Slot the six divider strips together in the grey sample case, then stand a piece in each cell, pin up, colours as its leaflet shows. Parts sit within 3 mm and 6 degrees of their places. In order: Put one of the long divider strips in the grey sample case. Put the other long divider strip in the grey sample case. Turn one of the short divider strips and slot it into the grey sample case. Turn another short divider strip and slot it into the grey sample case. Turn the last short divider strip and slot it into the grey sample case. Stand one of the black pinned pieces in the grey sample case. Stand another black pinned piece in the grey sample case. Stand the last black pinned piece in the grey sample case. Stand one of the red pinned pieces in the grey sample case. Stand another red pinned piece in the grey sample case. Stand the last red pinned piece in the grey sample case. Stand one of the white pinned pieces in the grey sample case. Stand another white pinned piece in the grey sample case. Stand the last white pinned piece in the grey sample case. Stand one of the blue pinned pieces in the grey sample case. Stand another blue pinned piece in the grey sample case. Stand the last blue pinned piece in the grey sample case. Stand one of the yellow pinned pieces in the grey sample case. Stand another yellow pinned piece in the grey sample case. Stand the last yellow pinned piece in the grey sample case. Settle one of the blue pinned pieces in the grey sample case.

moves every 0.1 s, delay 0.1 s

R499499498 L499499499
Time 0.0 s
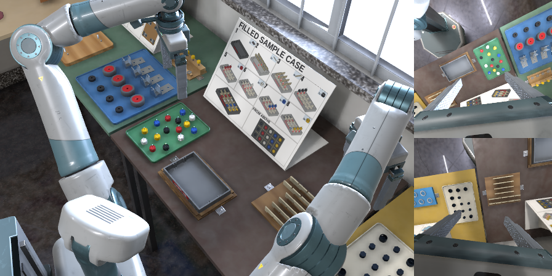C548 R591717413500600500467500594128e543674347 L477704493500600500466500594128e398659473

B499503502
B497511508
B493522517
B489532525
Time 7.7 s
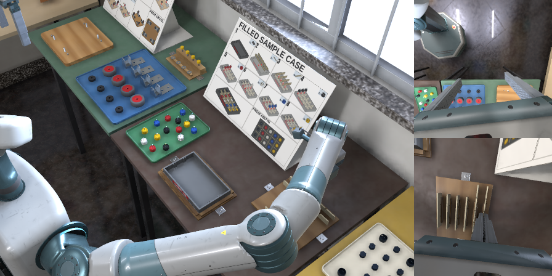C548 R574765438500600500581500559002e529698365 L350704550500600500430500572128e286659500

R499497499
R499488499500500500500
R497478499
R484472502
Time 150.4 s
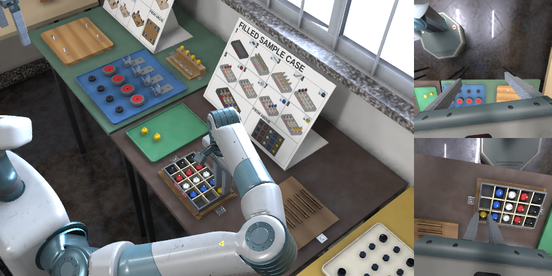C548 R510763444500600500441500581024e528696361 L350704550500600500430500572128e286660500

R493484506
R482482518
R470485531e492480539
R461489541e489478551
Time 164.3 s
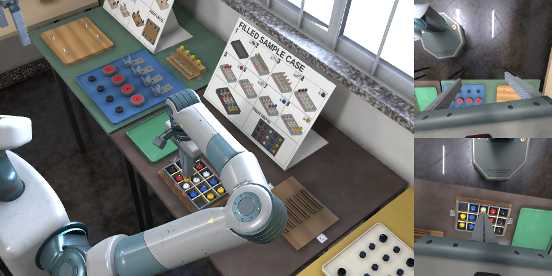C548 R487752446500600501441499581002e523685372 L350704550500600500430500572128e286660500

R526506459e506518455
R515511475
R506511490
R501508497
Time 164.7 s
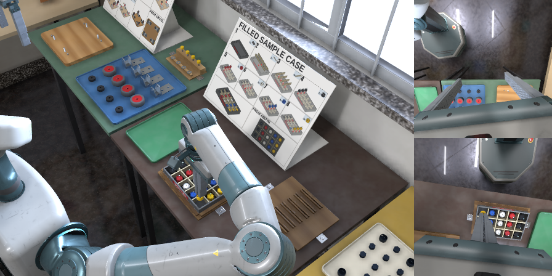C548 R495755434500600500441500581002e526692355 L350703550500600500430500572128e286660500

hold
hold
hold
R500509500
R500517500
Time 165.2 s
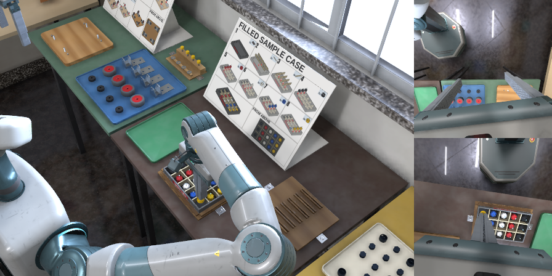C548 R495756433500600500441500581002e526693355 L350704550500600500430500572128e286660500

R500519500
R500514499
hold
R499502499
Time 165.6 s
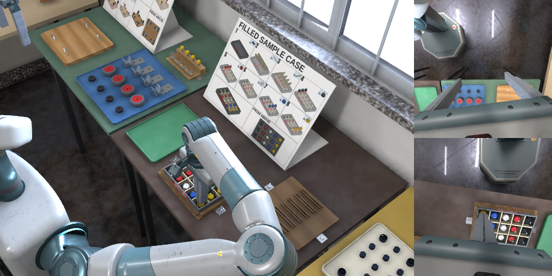C548 R495762434500600500441500581002e527695355 L350704550500600500430500572128e286660500

hold
hold
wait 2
R500500499500501500522
hold
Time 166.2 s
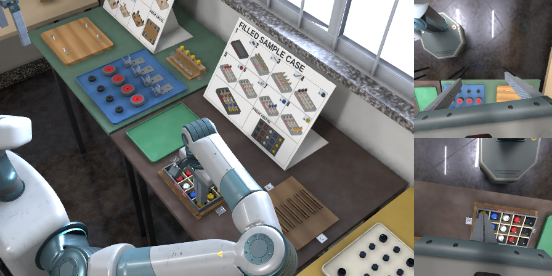C548 R495762434500600500441500581006e527696355 L350704550500600500430500572128e286660500

hold
hold
R500497499
R499488499
R500477500
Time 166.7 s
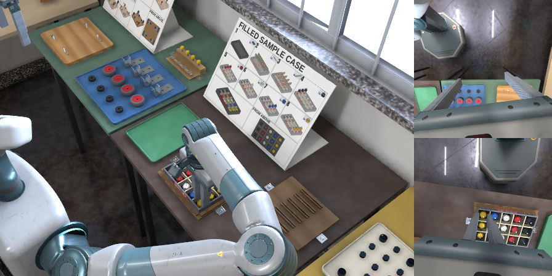C548 R495762433500600500442500581024e527695355 L350704550500600500430500572128e286660500

R500463503e492482502
R501454508e490477506
R503448519e489473517
R505448531e489473529
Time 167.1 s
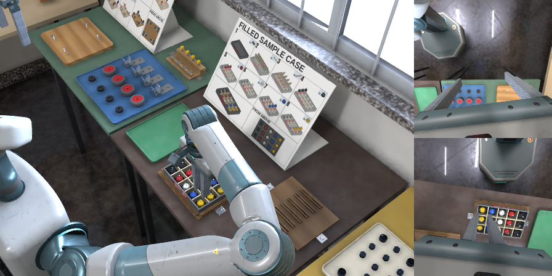C548 R495750435500600500442500581024e525691355 L350704550500600500430500572128e286660500

R508455544e489475542
R509465552e490480549
R509478550e491486547
R507487543
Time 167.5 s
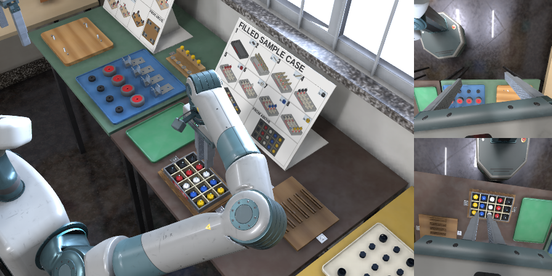C548 R498736450500600500442500581024e522682367 L350704551500600500430500572128e286659500

R505495527
R503497514
hold
hold
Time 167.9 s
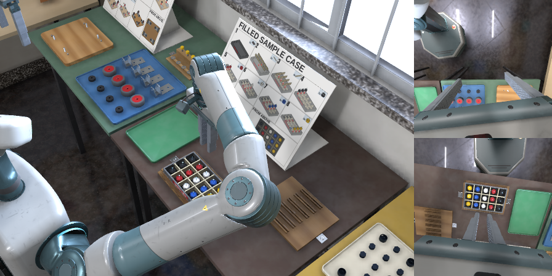C548 R500734459500600499442500581024e520680378 L350704551500600500430500572128e286660500

R500500500
hold
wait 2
R498500487500500500496
R496503477
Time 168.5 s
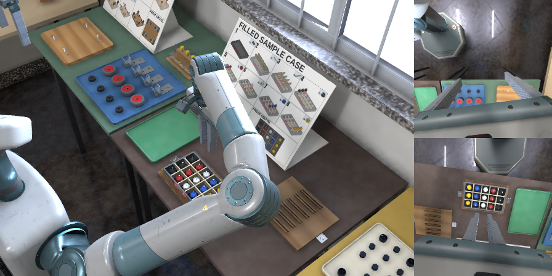C548 R500734460500600500442500581022e520680378 L350704551500600500430500572128e286660500

R495512468
R495524466
R495537472e511517475
R496545480e511519483
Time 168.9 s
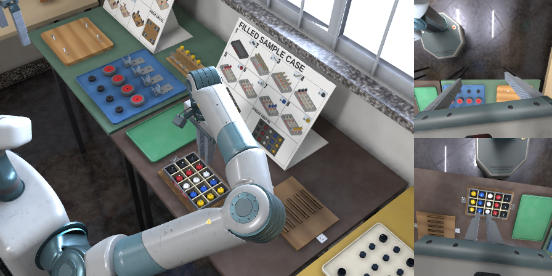C548 R498739450501600500442500581020e522683371 L350704550500600500430500572128e286660500

R498546488e510519491
R499542493e510520496
R499531496e507515499
R499519498
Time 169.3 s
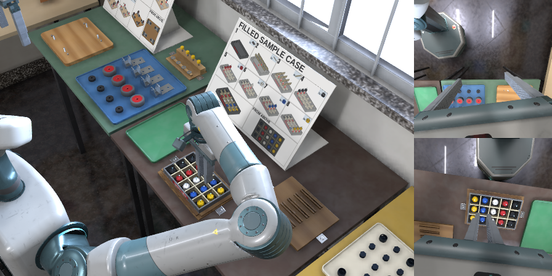C548 R498754446500600500442500581020e525689366 L350704550500600500430500572128e286660500

R499510498
hold
R500502499
hold
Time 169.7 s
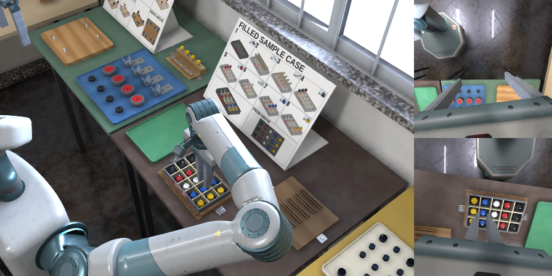C548 R497758446500600500442500581020e526691366 L350704550500600500430500572128e286660500

hold
hold
R500506499501499500500
R499511499
R499513499
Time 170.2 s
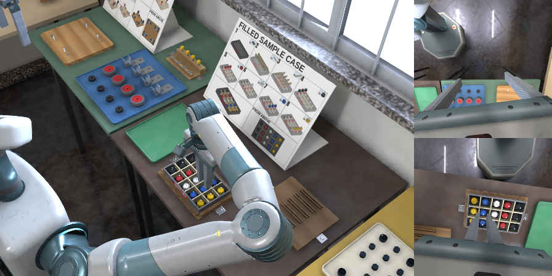C548 R498758446500600500442500581020e527692366 L350704550500600500430500572128e286660500

R500510499
R500505499
hold
hold
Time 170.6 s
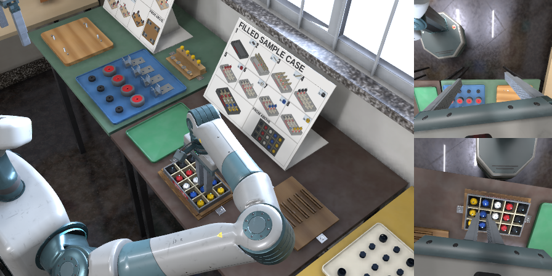C548 R498762446500600500441500581020e528694366 L350704550500600500430500572128e286660500

hold
R500499499500500500480
hold
hold
hold
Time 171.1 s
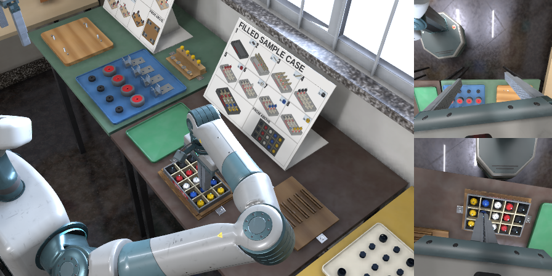C548 R498762446500600500441500581002e528694366 L350704550500600500430500572128e286660500

hold
R499497499
R499497500
R499497501
R499499502
R499501501
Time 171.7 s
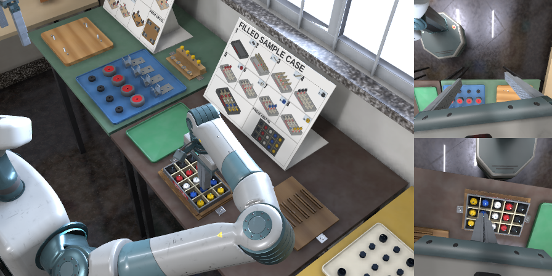C548 R497762446500600500441500581002e527694366 L350704550500600500430500572128e286660500

R499502500
hold
hold
hold
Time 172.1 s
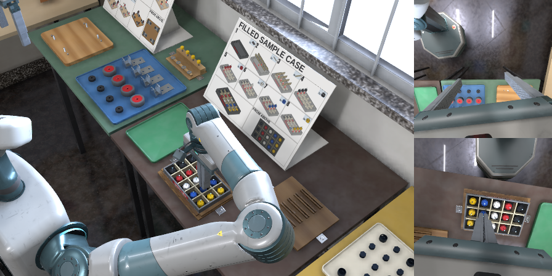C548 R497762446500600500441500581002e527694367 L350704550500600500430500572128e286660500

R500499499500500500522
hold
hold
hold
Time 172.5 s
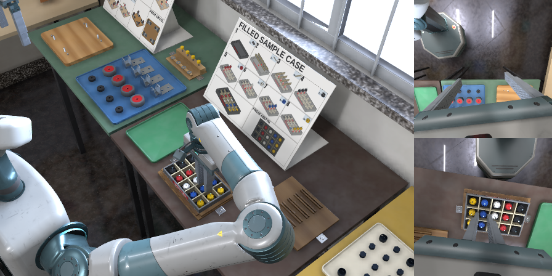C548 R497762446500600500441500581024e528694367 L350704550500600500430500572128e286660500

R500498499
R500489499
R500477499e495488499
R500462501e491481500
R500451505e489476504
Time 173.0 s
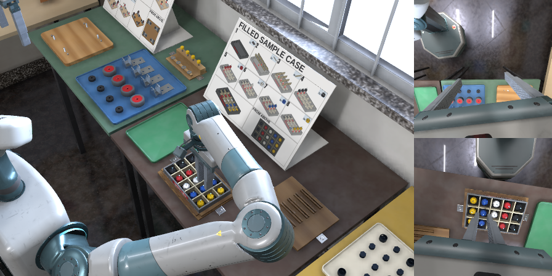C548 R497758446500600500441500581024e527693367 L350704550500600500430500572128e286660500

R502443514e487474513
R505441523e485473522
R506452530
R507468531
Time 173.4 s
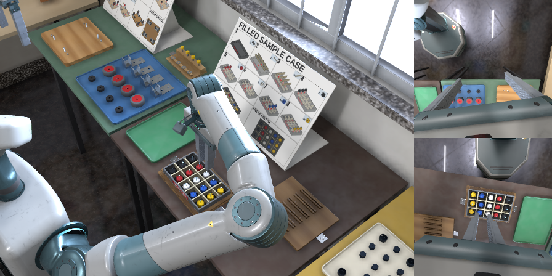C548 R499740452500600500441500581024e523684369 L350704550500600500430500572128e286659500

R505484523
R503493513
R501497504
hold
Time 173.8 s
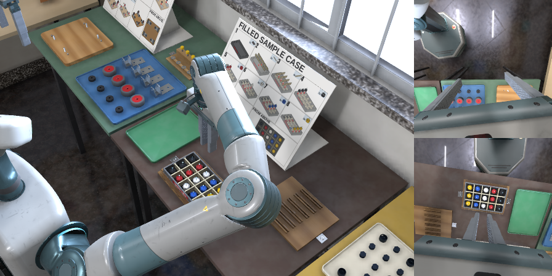C548 R500734459500600500441500581024e520681378 L350704551500600500430500572128e286660500

hold
hold
hold
hold
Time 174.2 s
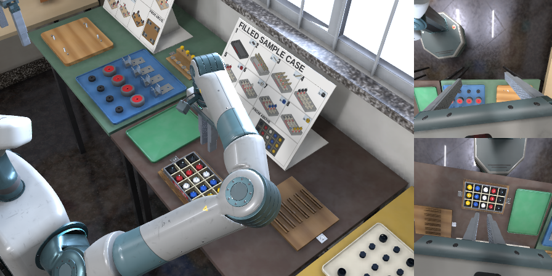C548 R500734459500600500441500581024e520680378 L350704550500600500430500572128e286660500

hold
hold
hold
hold
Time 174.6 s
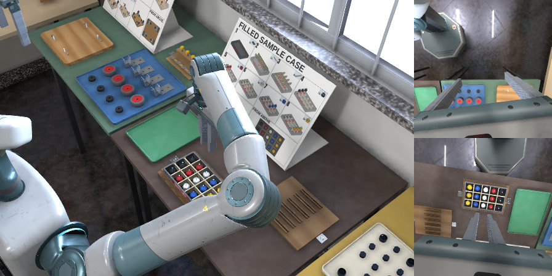C548 R500734459500600500441500581024e520680378 L350704550500600500430500572128e286660500

done
